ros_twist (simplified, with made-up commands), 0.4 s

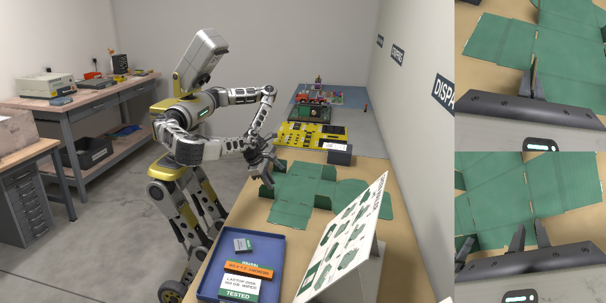R 458 -123 895, 45 19 -87, -1 -98 -22, 22. L 453 118 855, 75 0 -66, -1 -100 0, 2. Base. Camera 700 -1183 1538, -34 84 -42, 93 37 -2

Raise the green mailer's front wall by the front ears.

right_twist: {linear: {x: -0.002, y: 0.140, z: -0.078}, angular: {x: -0.11, y: -0.11, z: -0.01}}
right_gripper: {position: 0.022}
left_twist: {linear: {x: 0.000, y: 0.000, z: 0.000}, angular: {x: 0.00, y: 0.00, z: 0.00}}
left_gripper: {position: 0.000}
cmd_vel: {linear: {x: 0.000, y: 0.000}, angular: {z: 0.000}}
